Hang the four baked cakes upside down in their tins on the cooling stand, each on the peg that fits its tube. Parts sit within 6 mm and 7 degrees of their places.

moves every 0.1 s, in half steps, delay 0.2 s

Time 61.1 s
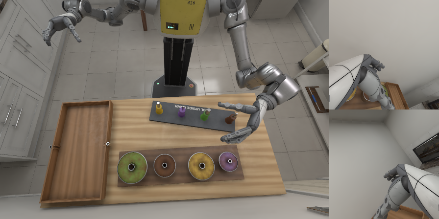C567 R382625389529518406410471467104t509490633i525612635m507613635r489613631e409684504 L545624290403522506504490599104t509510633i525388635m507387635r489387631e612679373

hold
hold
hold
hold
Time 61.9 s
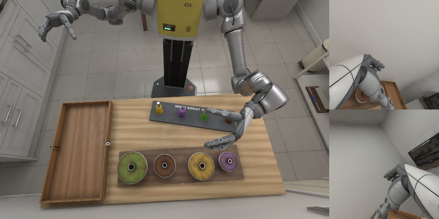C567 R378624393524518405409471471104t509490633i525612635m507613635r489613631e410684507 L535624286403522510508490599104t509510633i525388635m507387635r489387631e604679363

hold
hold
Li499500500m500502500
Li497500500m499521498r499511501
Li494500500m498547484r499545493
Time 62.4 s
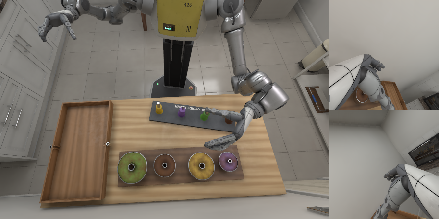C567 R378624393524518405409471471104t509490633i525612635m507613635r489613631e410684507 L536624286403522510508491599104t509510633i525388635m507387635r489387631e604679363

Li493500500m500559458r500564468
Lm501543454r501555443
Li497500500m502519466r502526449
hold
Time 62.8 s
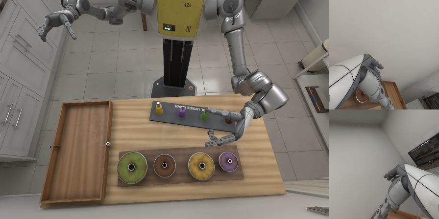C567 R378624393524518405409471471104t509490633i525612635m507613635r489613631e410684507 L536624286403522510508491599079t509510633i518387634m505444608r487443613e604679363

Lm500502493
Lm500500495r500500497
Rt500498500i500503499m500501500
Rt499491496i500512494m500507496r500503499
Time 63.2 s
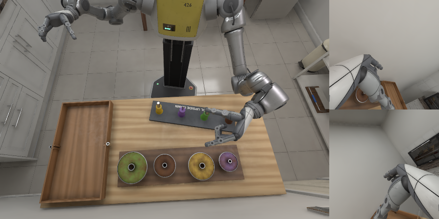C567 R378624393524518405409471471104t509490633i525612635m507613635r489613631e410684507 L536624286403522510508491599073t509510633i516388634m506454583r489457573e604679363

Rt498481490i500522486m500514491r500512493
Rt497477486i500525480m500522484r500520486
Rt498479486m500520484r500522484
Rt499488490r500519484
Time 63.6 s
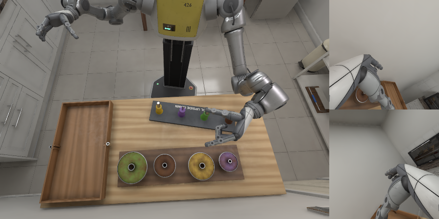C567 R378624393524518405409471471104t507477627i525627628m507622629r489620628e410684507 L536624286403522510508491599074t509510633i516388634m506453581r489457571e604679363

Ri500505495m500509492r500511490
Rt500498498m500505495r500506494
hold
L497498501501498498500t501495501i500507501
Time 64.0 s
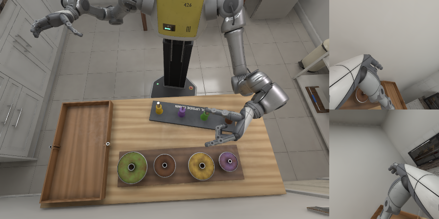C567 R378624393524518405409471471104t506461615i525641613m507641614r489642610e410684507 L536624286403522510508491599074t509510633i516388634m506453581r489457571e604679363

L487498498501496494500t501492501i500510501
L469510492502490486500t502489501i500512501
L443534479506482474500t502489500i500511500
L423558472508478466500t502491500i500511500
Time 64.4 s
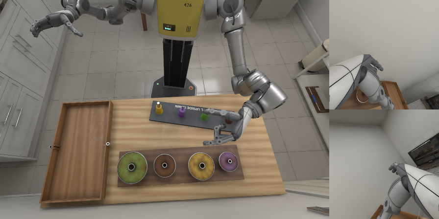C567 R378624393524518405409471471104t506461615i525642612m507642612r488643609e410684507 L534624286403525508505490599063t510504634i516396635m506453581r489457571e603678363

L415570468508478464500t502491500i500511500
L418578467508478464500t502491500i500511500
L421580466505482467500t502490500i500511500
L421582466503486470500t502491500i500505500
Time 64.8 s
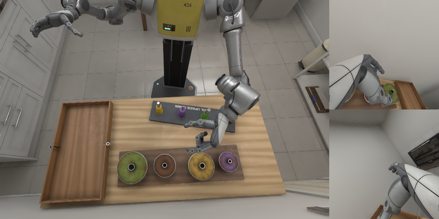C567 R378624393524518405409471471104t506461615i525642612m507642612r488643609e410684507 L518638278412547496487484598045t512492634i516410636m507453581r489457571e595675358

L423584465504488473500t500501500i500501500
L423584465501492479500t500494499i501508499m500500498r500500499
L423584465499498484500t500503500i500501500m500500499r501500500
L423588465495502487500t500498500i499501500r500500501
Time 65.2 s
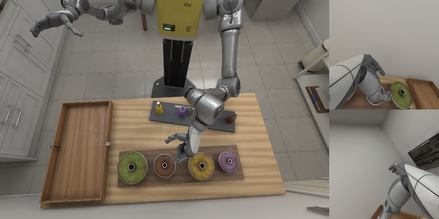C567 R378624393524518405409471471104t506461615i525642612m507642612r488643609e410684507 L501657270424565491475485596034t513485634i517417636m507453581r489457571e582674354

L425588466494506490500t500497500m500500501r500500501e445494498
L426588469492510494500t501489499i501510499m500500499r500500499e464484492
L424590472490514497500t500499500i500499500m500500501r500500499e469478490
L429584477488514501500t500500501i500499500e467480491
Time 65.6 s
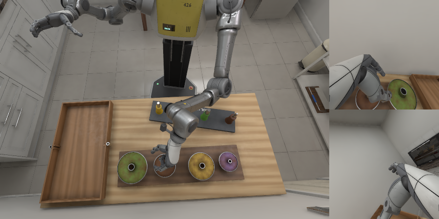C567 R378624393524518405409471471104t506461615i525642612m507642612r488643609e410684507 L485676262430571491477489597030t513482634i516419635m507453580r489457572e570673353

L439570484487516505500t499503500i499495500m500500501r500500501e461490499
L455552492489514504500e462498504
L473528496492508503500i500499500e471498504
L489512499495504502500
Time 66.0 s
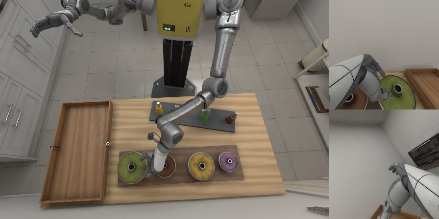C567 R378624393524518405409471471104t506461615i525642612m507642612r488643609e410684507 L470693257430571494488497599028t514480634i516420635m507453580r489457571e563669351

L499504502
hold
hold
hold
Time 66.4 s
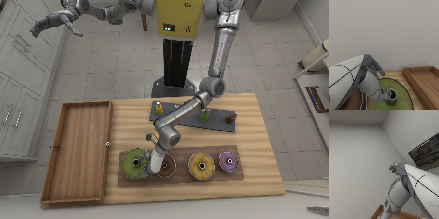C567 R378624393524518405409471471104t506461615i525642612m507642612r488643609e409684507 L467696256429570494491500600028t514480634i516419635m507453580r489457572e560669352

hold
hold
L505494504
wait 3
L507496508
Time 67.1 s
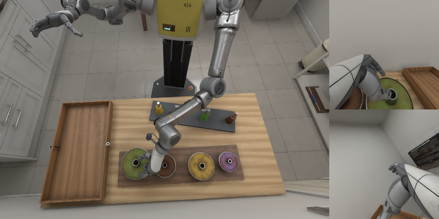C567 R378624393524518405409471471104t506461615i525642612m507642612r488643609e409684507 L467695257429570494491500600028t514480634i516419635m507453580r489457572e560669352

L512496517
L510506525
L501520529502500501500
L485530522
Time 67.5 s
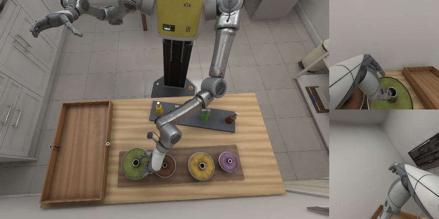C567 R378624393525518405409471471104t506461615i525642612m507642612r488643609e409684507 L468695259429570493491500600028t514480634i516419635m507453580r489457572e562671353

L471532508
L470530503
L478522500
L488512501
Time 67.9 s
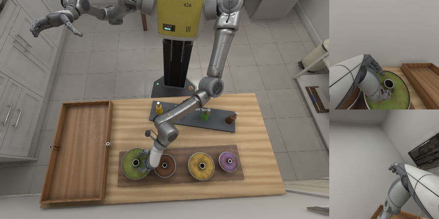C567 R378624393524518405409471471104t506461615i525642612m507642612r488643609e409684507 L464702262429570494491499600028t514480634i516419635m507453580r489457572e559674356

L497504501
L501500503
hold
hold
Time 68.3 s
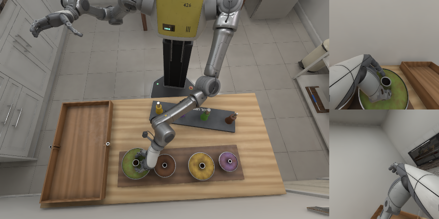C567 R378624393524518405409471471104t506461615i525642612m507642612r488643609e409684507 L461705262429570494491499600028t514480634i516419635m507453580r489457572e555674356

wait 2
L502496501t500499500i500501500
L501498498t501496500i500504500
hold
Lt501496500i500504500
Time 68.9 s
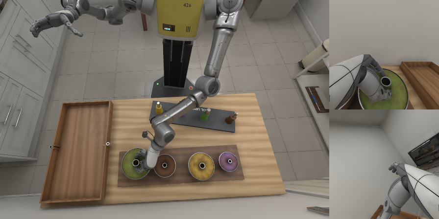C567 R378624393524518405409471471104t506461615i525642612m507642612r488643609e409684507 L461705262429570494491499600027t514480634i517419635m507453580r489457572e555674356

L503496504t501497500i500504500
Lt500497500i499504500
Lt500497500i499504500
Li500505500
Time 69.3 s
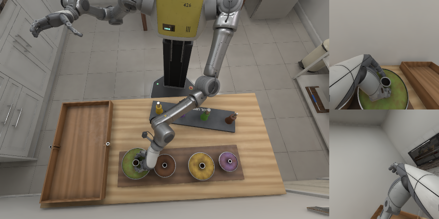C567 R378624393524518405409471471104t506461615i525642612m507642612r488643609e409684507 L461705261429570494491499600020t514475634i517424635m507453580r489457572e554673356

Lt500501500i500501500
Lt500492499i501509498m500500499r500500499
Lt501482496i502518495m500500497r500500497
Lt502475493i504525492m500500496
Lt502476493i504524492r500500497
Lt502474492i504525491m500500497r500500497
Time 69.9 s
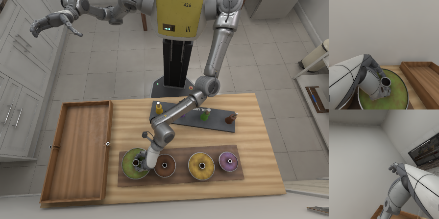C567 R378624393524518405409471471104t506461615i525642612m507642612r488643609e409684507 L461705261429570494491499600016t515473634i516428635m507453578r489457570e555673356

Lt502475492m500500497r500500497
Ri500498502m500499502r500498502 Lt502475492m500500497r500500497
R504498502500498500500t500503502i500494505m500495505r500494505 L502494501t502475492m500500497r500500497
R505498498500492500500t501507504i500491508m500492508r500491508 L502490501t502475492m500500497r500499497
R511496487499478497500t501508508i500489509m500490509r500489509 L503476504t502475492m500500497r500499497
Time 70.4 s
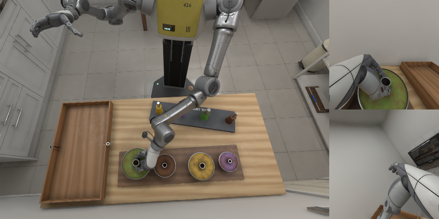C567 R378624393524518405409471471104t506461615i525642612m507642612r488643609e409684507 L461705261429570494491499600016t515472634i517428635m507453574r489457566e555673356

R517494479498464495500t501512509i500489509m500489509r500489509 L503458504t503475492m500500497
R524494469499450493500t501512508i500489509m500489509r500489509 L502436505t503475492m500499497r500499498
R528496460503440490500t501512505i500489508m500489508r500489508 L500414509500504500500t503475492e516472477
R532496453503436488500t501508504i500489508m500489508r500489508 L500396513500508500500t503475492m500499499r500499499e521462470
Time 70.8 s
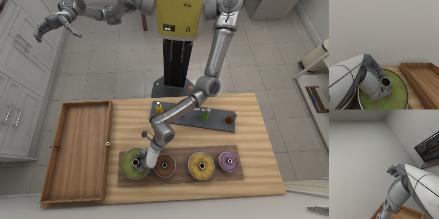C567 R380624390539517410414473457104t506470622i525630623m507632623r489631619e406683505 L461701261429570494491499600016t515472634i517428635m507453570r489456562e555673356

R534494452506436487500i500489507m500488507r500489507 L500386518500510500500t503475492m500499499r500498499e519456469
R537496451509438486500t500502500i500489505m500488505r500489504 L498380523499510502500t503475492e515452469
R539496452511440486500t500503501i500488503m500488503r500488502 L495376529499512502500t503475492e510450469
R539498452513446482500t501506503i500489501m500489501r500488500 L495378533500512500500t503475492e507448472
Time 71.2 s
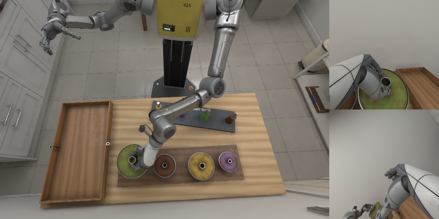C567 R388624382577514438440481422104t508482630i525618633m507618633r489618629e393682489 L460681264429570497495500600016t515472634i516428635m507452568r489454561e560666351

R539500452514450480500t501508504i500494499m500489500r500489500 L494380539500512500500t503475492e502446472
R540500450516454481500t501510503m500489499r500489500 L493382543500512500500t503475492e499444475
R541502451516458481500t501510502i500496499m500490500r500494500 L491384547502512501500t503475492e493442477
R543502452515464478500t501509501m500496500r500494500 L492384549502510501500t503475492e490442480
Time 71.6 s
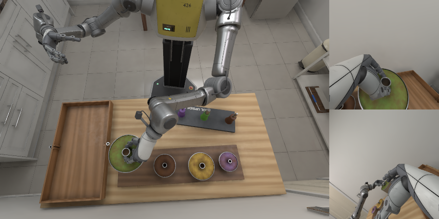C567 R396624372597506476476495403099t508487632i525601637m507603636r489603631e383677470 L458656270428570502503500600017t515472634i516428635m507451567r489453560e562657345

R542502454516468477500t501509501i500496500m500497501 L490388553500510500500t503475492e491442482
R543502456515474474500t502510500i500496500m500499500 L487388558500512500500t503475492
R543502456516478472500t502510500i500496500 L488392563500512500500t503474492
R545502457514482471500t500507500i500496500m500497499 L488396567500512500500t503474492
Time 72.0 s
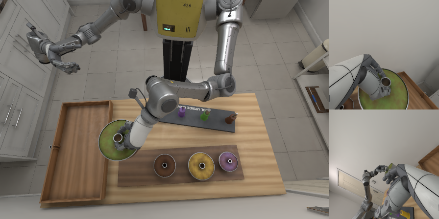C567 R405624363599491505506508401081t510499634i525597636m506595635r489594631e380675453 L456633280429570507510500599017t515472634i516428635m507451567r489453560e562645341

R545500457511486468500t500499500i501500500m500499500 L487398569500512500500t503474492
R547500458510492465500t500501500i500499500 L483400572500512500500t503474492
R547500458508496464500m500501500 L483406576500510500500t503474492
R548498461505498462500 L482410583502510501500t503474492
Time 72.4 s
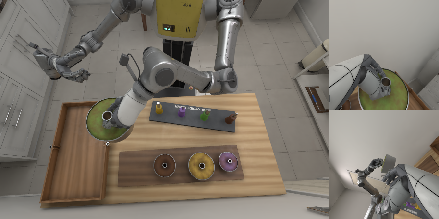C567 R414624353593468518524515404069t512508634i525593636m506592635r489594631e385681441 L452611294430570513519500598017t515472634i516428635m507451567r489453560e558633338

R548496461503500461500 L482414584502512501500t503474492
R548494461500504458500 L480420588500512500500t503474492e470438503
R549492464498506457500 L480426592500510500500t503474492
R548486465494508457500 L481434595500512500500t503474492e477446507
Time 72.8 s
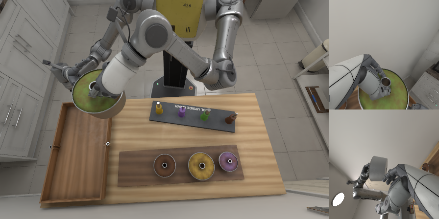C567 R423623344580443518530512405069t512508634i525593636m506593635r489594631e397692432 L447593311431570519526500596017t515472634i516428635m507451567r489453560e552621338

R547482467492510456500 L480446592500512500500t503474492e488440506
R542480473490510460500 L482462583500510500500t503474492i504524492e488454506
R534476481490510466500 L486476571500508500500t503474492e483478507
R522476491492508476500 L489486555500508500500t503474492e486490506
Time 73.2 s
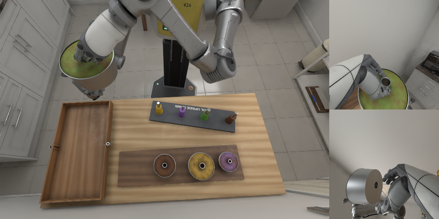C567 R432619336559421517527499404069t512508634i525593636m506593635r489594631e420703424 L441579331433570524534500594017t515472634i516428635m507451567r489453560e547608339

R512482497494504484500 L493496539t503474492e496490503
R504486500497502492500 L496498522t503474492e507492499
R504492502 L500496513t503474492
R505496503500500500500 Lt503474492
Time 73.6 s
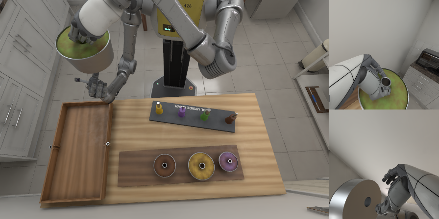C567 R436615333543412519521489403069t512508634i525593636m506593635r489594631e436707418 L438577343434570527538500592016t515472634i517428635m507451567r489453560e544604340

L505496504499502502500t503474492
Lt503474492
R503498504 Lt503474492
Lt503474492
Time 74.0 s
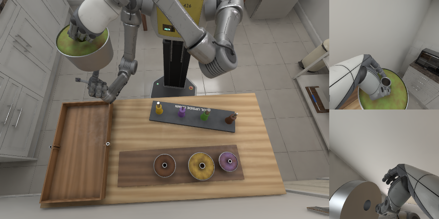C567 R436614333542411520520488403069t512508634i525593636m506593635r489594631e437707417 L438577344434570528539500592016t515472634i517428635m507451567r489453560e545603340

Lt503474492
R505496504 Lt503474492
R506496505 L505494503t503474492
R505496504 Lt504474492
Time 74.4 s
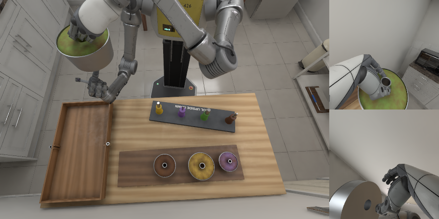C567 R436614333542411520520488403069t512508634i525593636m506593635r489594631e437707418 L438577344434570528539500592016t515472634i517428635m507451567r489453560e545604340

L505496503t504474492
Lt504474492
Lt504474492
R503496504
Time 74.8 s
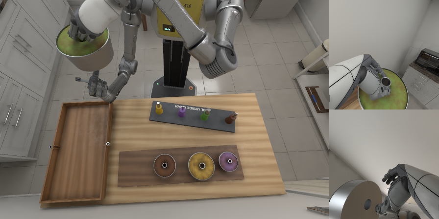C567 R436614333542411520520488403069t512508634i525593636m506593635r489594631e437708418 L438577344434570528539500592016t515472634i517428635m507451567r489453560e545604340

R502488501
R502478501497500501500
R503466499496500503500
R504456500
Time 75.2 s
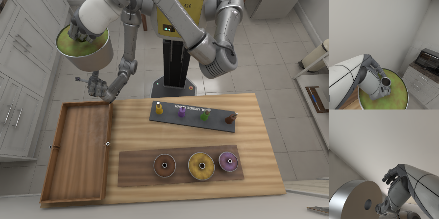C567 R436613333542411520520488403069t512508634i525593636m506593635r489594631e437707417 L438577344434570528539500592016t515472634i517428635m507451567r489453560e545604340

R505450503499500502500
R508454506
R508462506
R509472504
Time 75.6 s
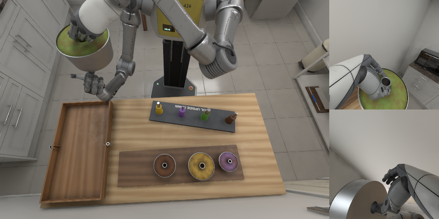C567 R436605333543412521520487403069t512508634i525593636m506593635r489594631e434705413 L438577344434570528539500592016t515472634i517428635m507451567r489453560e545604340

R507482503
R505490504
R503494504
hold
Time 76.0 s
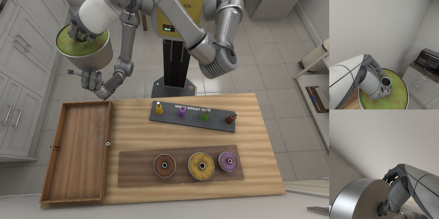C567 R437599333543412521520487403069t512508634i525593636m506593635r489594631e432703411 L438577344434570528539500592016t515472634i517428635m507451567r489453560e545604340

hold
Rr500499500
Rt501504500i500497500m500496500r500496500
Rt501505500i500496500m500495500r500495500
Rt501505500i500496500m500495500r500495500
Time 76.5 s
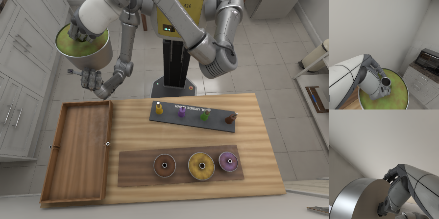C567 R437598333543412521520487403068t512508634i525593636m506593635r489593631e432703411 L438577344434570528539500592016t515472634i517428635m507451567r489453560e545604340

Rt501505500i500495500m500495500r500495500
Rt501504500i500495500m500495500r500495500
Rt501504500i500495500m500495500r500495500
Rt500499500i500501500m500495500r500495500
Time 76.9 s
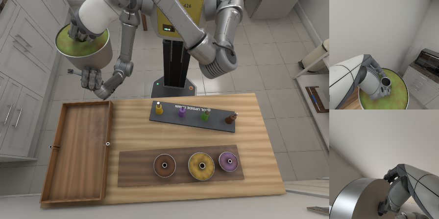C567 R437598333543412521520487403058t513514634i525588636m506587635r489587631e432703411 L438577344434570528539500592016t515472634i518428635m507451567r489453560e545604340

Ri500501500m500499500r500495500
Rt501514499i500492499m500497499r500498500
Rt502529495i499484498m500494498r500499500
Rt503538491i499479496m500490497
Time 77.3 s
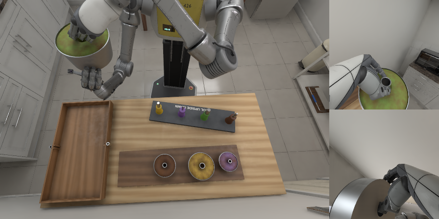C567 R437599333543412521520487403057t512513634i525588636m506584635r489581631e432703411 L438577344434570528539500592016t515472634i518428635m507451567r489453560e545604340

Rt503535491
Rt503535491i498477496m500487497r500498500
Rt503534491
Rt503534491
Rt503535491r500495499 Lt506474492i502524492
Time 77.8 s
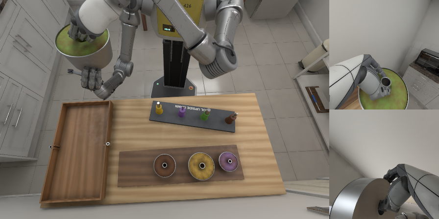C567 R437598333543412521520487403052t513518634i525587635m507584635r489580631e432703411 L438577344434570528539500592016t515472634i518428635m507451567r489453560e545604340

Rt503535491m500486497 L505496504503500499500t506475492i502523492
Rt503535491 Lt503488497i501511497
Rt503535491 L505496503500500500500t500499500i502500500
R504498502t503535491 L505494503t500501500i502500500
R504500502t503535491 L508494502i501499500
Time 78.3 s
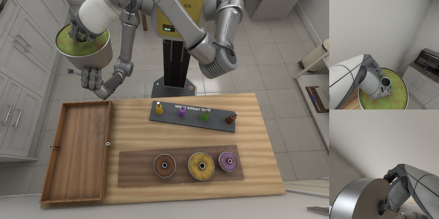C567 R437599333543412521520487403051t513517634i525586636m507584635r489579631e432703411 L438577344434570528539499592017t515472634i516428635m507451567r489453560e545604340

R506502501t503535491 L520488496t500500499
R511508501t503535491 L532480489t500501500i500499500
R520514496504498497500t503535491 L554476480499498502500t499505500i500495500m500501503r500501502
R531522491509496495500t503535491 L578478471i499494500m500502507r500502506
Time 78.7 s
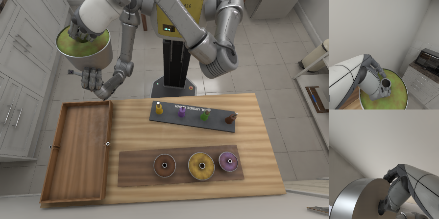C567 R437599333543412521520486403051t513517634i525586636m507583635r489579631e432703411 L439576344434570528539500592019t515474634i518426635m507451567r489453560e546603340

R546526487516490490500t503535491 L599488461498498504500m500502508r500503507
R559528484526486484500t503535491 L610500455496498503500i499498500m500501508r500502507
R569528482533480478500t502535491 L616514454496496505500m500500506r500501505
R575530483538476476500t502535491 L616524454496496505500m500499504r500500504
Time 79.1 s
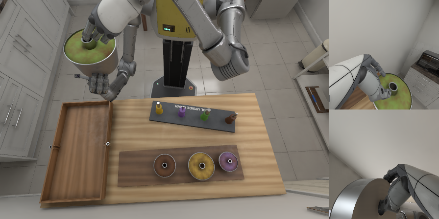C567 R442605331539409517523491403051t513517634i525586636m507583636r489579631e437706413 L454572337433569526538501593025t514478634i517421635m507453573r489455565e557605337

R578528485543472476500t502535491 L613534455496496505500r500500502
R578526486544470477500t502535490 L610540455497496505500
R579526489544470479500t502535490 L608546456497496505500m500500501
R579524492542470482500t502535490 L606552456496496503500
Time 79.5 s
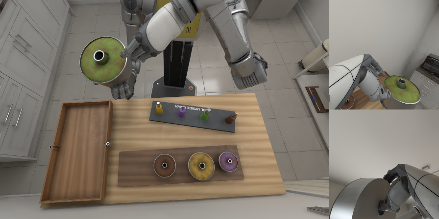C567 R457611325521402497540512409051t513517634i525586636m507583636r489579631e443710420 L478577327429567522535506594026t514479634i517420635m507453579r489456571e578616335

R579522493543468485500t502535491 L604556455496494503500
R578520495542468487500t502535491 L601556456498494504500
R575520496542468491500t502535491 L599560457498496504500
R577518497541468493500t502535491e411442455 L596562457498496504500
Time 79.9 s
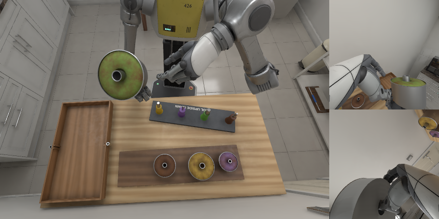C567 R474618322510405469562530428051t513517634i525586636m507584636r489579631e433708423 L501588317426565517531510595026t514479634i517420635m507453580r489456571e598631339

R576516499540468495500t502535491 L595564459499496502500
R577516502541468498500t502535491 L597568460497494501500
R575518505542470500500t502535491 L595570459497494501500e553562552
R574516507542472500500t502535491 L591570459500494500500e545558550
